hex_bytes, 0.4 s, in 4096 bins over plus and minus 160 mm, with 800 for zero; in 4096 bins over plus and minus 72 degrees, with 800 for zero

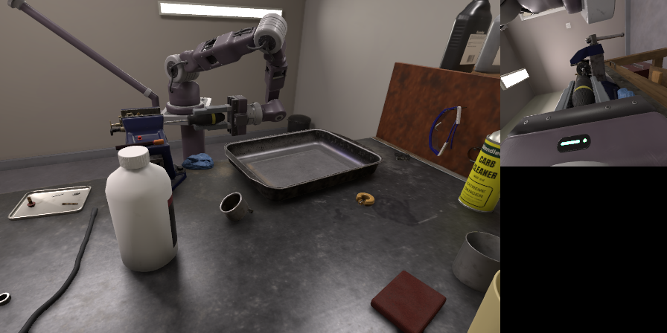R -141 250 766, -92 0 -40, -1 100 3, 35. Camera 1256, 2 46 89, 100 -3 0

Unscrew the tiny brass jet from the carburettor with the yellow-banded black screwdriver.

8007FF7FC7FB805316C6C
